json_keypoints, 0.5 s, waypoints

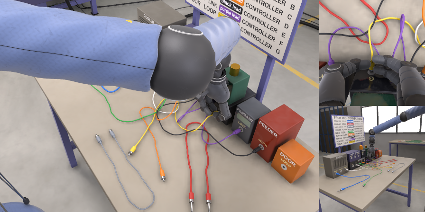R 818 -547 47, 9 -2 -100, 25 97 0, 4, tips 0 -14 159, 15 10 161, -15 14 161. Base. Camera 93 -925 874, 53 47 -70, 66 -75 0
{"arm": {"points": [807.7, -544.7, 166.8, 815.4, -558.3, 47.2, 821.3, -535.5, 47.3], "thumb": [0.0, -14.1, 158.9], "index": [15.2, 9.6, 160.5], "middle": [-15.2, 14.4, 161.3]}, "base": [0.0, 0.0, 0.000]}

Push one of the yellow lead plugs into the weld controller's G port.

{"arm": {"points": [818.6, -548.1, 166.8, 827.0, -560.1, 47.2, 832.0, -540.7, 47.3], "thumb": [0.0, -1.3, 150.9], "index": [15.2, 0.4, 154.9], "middle": [-15.2, 2.6, 155.0]}, "base": [0.1, 0.0, 0.000]}
